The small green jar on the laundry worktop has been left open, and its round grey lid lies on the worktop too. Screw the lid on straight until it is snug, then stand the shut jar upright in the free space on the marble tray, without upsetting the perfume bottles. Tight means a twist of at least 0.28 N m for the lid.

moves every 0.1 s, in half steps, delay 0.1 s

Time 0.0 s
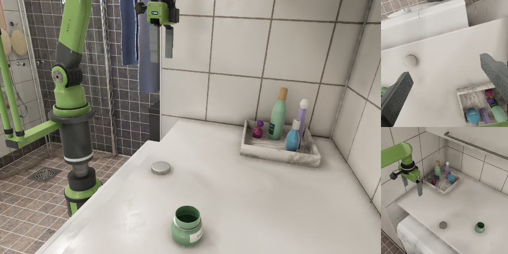C523 R481525439500600500527500596104

hold
R501504492501494503500
R505510478502486505500
R509522454502470510500
R514536428500452515500
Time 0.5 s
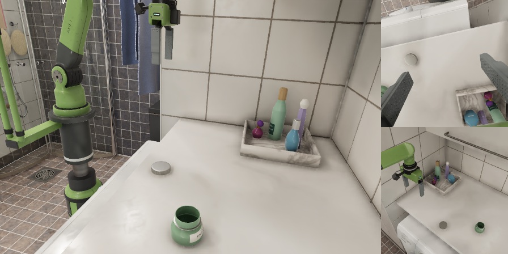C523 R481526436498600501521500598104

R519548403499434522500
R521554389498424525500
R520558380493420525500
R522558376489418526500
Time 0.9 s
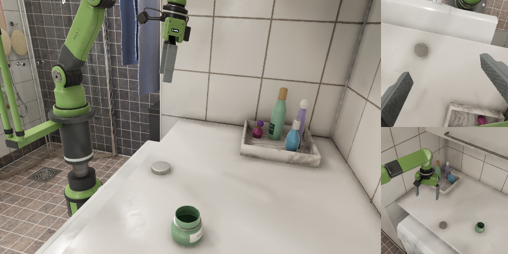C523 R485535417483599496476500597104

R524556377485416524500
R524558375483416523500
R525556373479416519500
R527556370476416515500
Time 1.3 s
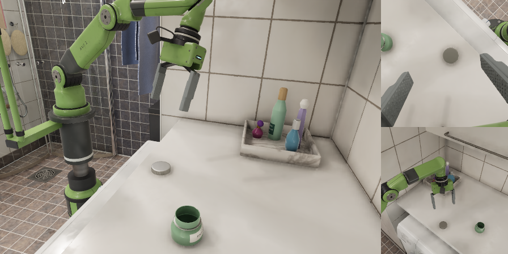C523 R489547392475594475428499569104

R530554373475418513500
R531554376474420508500
R531554380474424504500
R530552388477432498500
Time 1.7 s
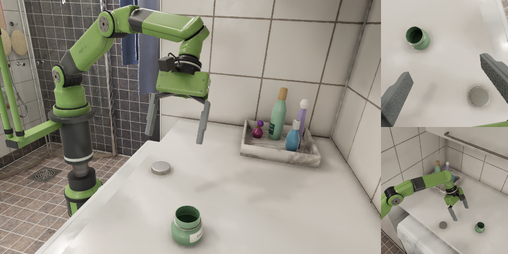C523 R493558367488586450402499521104

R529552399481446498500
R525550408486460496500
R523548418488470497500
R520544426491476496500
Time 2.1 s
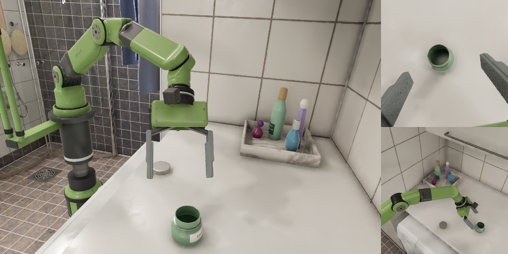C523 R498569347507580440401499487104

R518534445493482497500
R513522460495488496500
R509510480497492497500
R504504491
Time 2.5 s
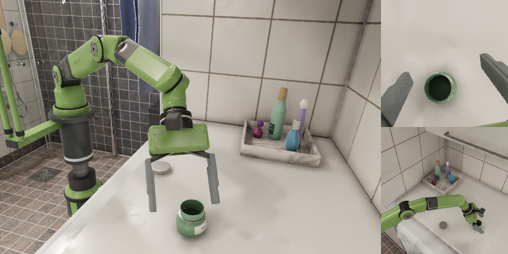C523 R501575337515577438403500476104

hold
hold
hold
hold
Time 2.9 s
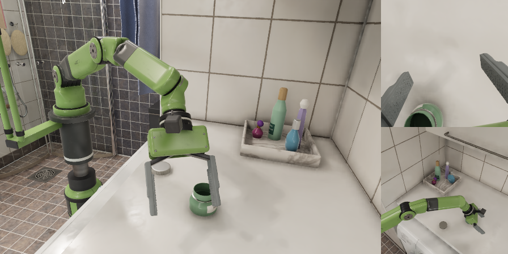C523 R501576336516576438403500475104

R506498511504502502500
R513498525507504503500
R524498550514506504500
R532498567518508504500
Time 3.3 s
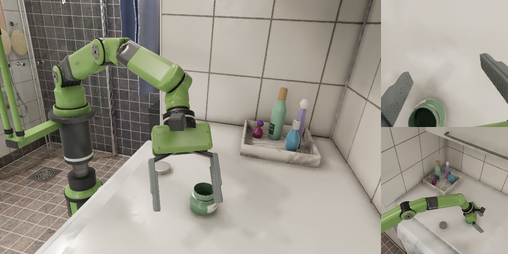C523 R503575340514579440403500477104

R537498575518510504500
R534504572516510503500
R524506554512506503500
R515506535508504501500
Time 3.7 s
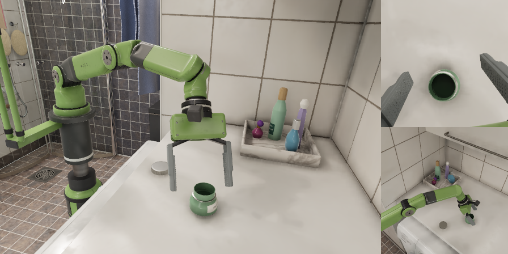C523 R509575353509585449401500483104

R508504517
hold
hold
hold
R500510500500500500492
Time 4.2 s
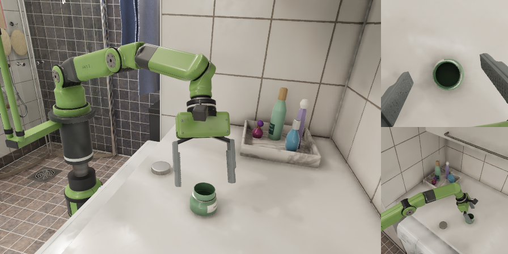C523 R511576357508587451401500484104

R500524500500500500478
R500542500
R502554501500500500480
R502558501
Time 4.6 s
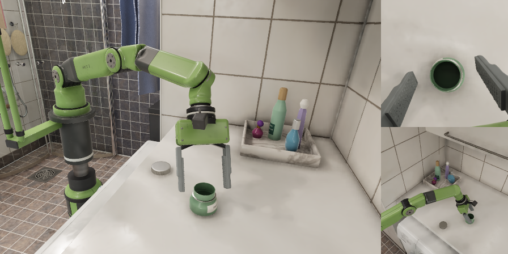C523 R511582357508587451401500484081

R502554501
R500534500
R500520500
hold
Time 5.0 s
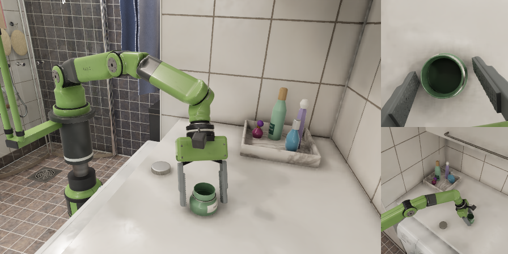C523 R511591357508587451401500484080

hold
hold
R500500500500500500460
R500502500500500500460
R500502500500500500460
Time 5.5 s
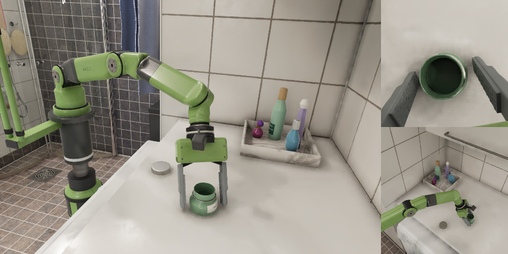C523 R511591357508587451401500484080

R500502500500500500460
R500500500500500500460
R500500500500500500490
R500500500500500500490
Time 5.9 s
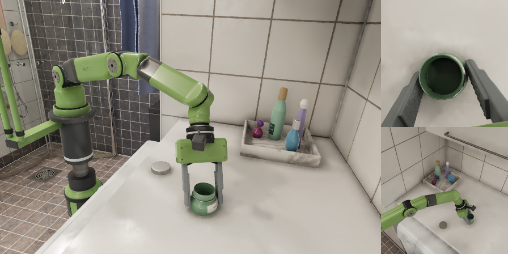C523 R511591357508587451401500484060

R500500500500500500490
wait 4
R495494502
R487486505
R471476511
R456474520
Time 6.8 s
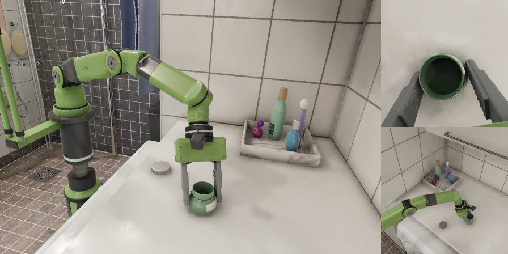C523 R510591357508587451401500484060

R436478531
R424486539
R413494543
R412502542
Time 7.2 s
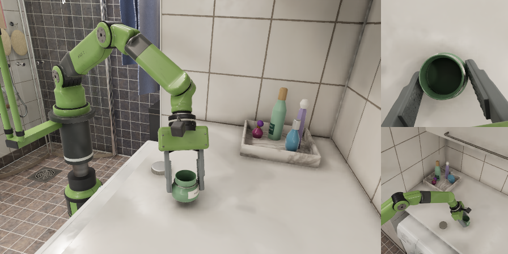C523 R499586363509586450401501484060

R420510537
R436518531
R461524520
R480524511
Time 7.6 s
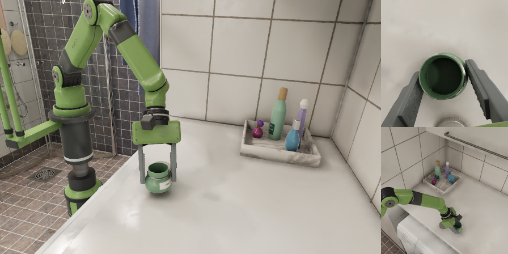C523 R484588370509586450401501484060

R494518504
R497512501500500500524
R500506500500500500500
hold
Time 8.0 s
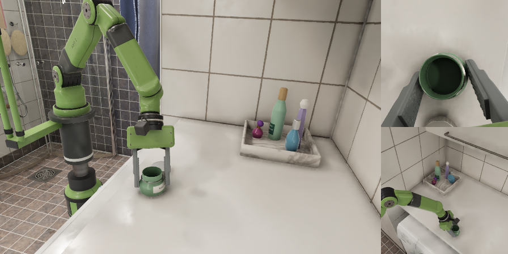C523 R481591371508587451401500484060

hold
hold
hold
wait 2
R500486500
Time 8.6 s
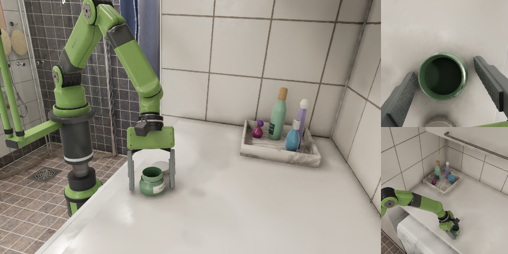C523 R481592371508587451401500484084

R500472500500500500506
R499452506504502500500
R499442517512506503512
R501444542531516505500
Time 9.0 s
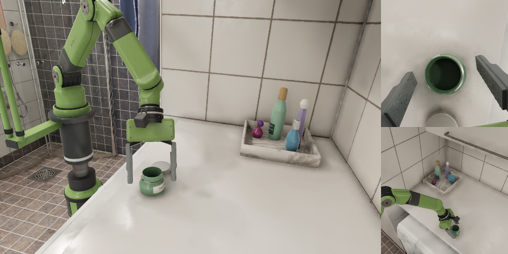C523 R481585372508587452401500485092

R505458572550526505506
R509480594562530503500
R510496596561530501500
R508506576547522499500
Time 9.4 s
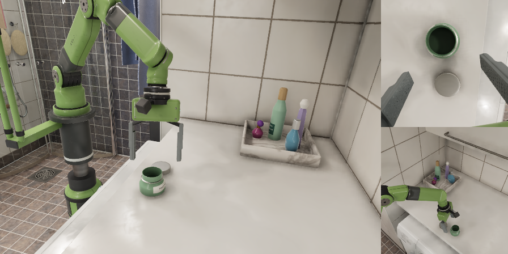C523 R482578386500598482400500502103

R507508549529514498500
R503506523513506499500
hold
hold
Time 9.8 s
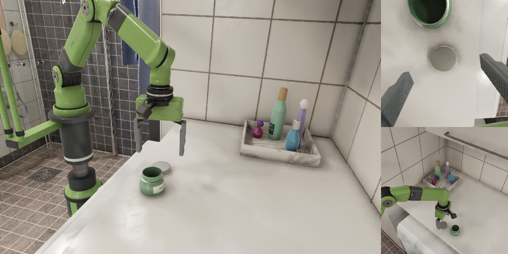C523 R483579395500600500401500510103

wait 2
R500510500500500500467
R502522501
R501542503
R503554503
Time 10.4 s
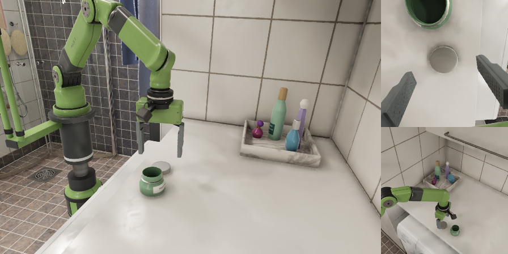C523 R484582395500600500401500510086

R501556503
R502550501
R500534500
R500520500500500500460
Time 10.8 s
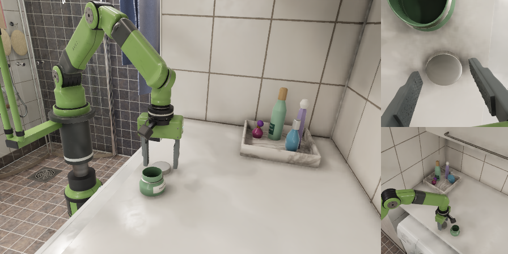C523 R484592395500600500401500510070

R500508500500500500460
R500504500500500500460
hold
R500500500500500500460
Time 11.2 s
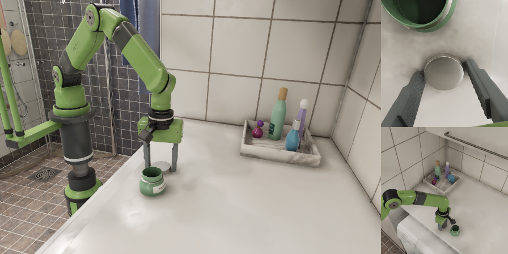C523 R484594395500600500401500510055

R500500500500500500460
R500500500500500500490
R500500500500500500490
R500500500500500500490
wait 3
R500490500
R500478500
